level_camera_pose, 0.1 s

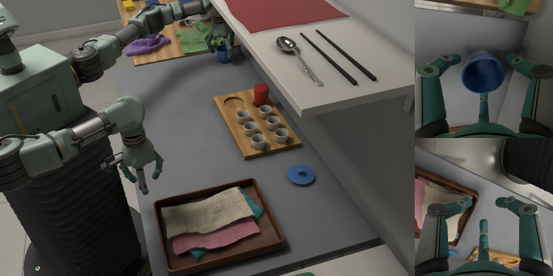R -222 785 750, 0 100 0, -17 0 99, 50, tips 0 -33 147, 29 16 146, -29 17 146. L 26 849 1598, 11 99 13, 62 -17 76, 93, tips 0 54 147, 47 -27 147, -47 -27 146. Base. Camera 899, -4 65 76, 100 6 0
R444696437500600500483500599050t500500500i500500500m500500500 L506712649511599513562483576093t500500500i500500500m500500500 B500500500

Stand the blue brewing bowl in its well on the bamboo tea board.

R444696437500600500483500599051 L507712649511599513563483576088t500496500i496502500m504502500
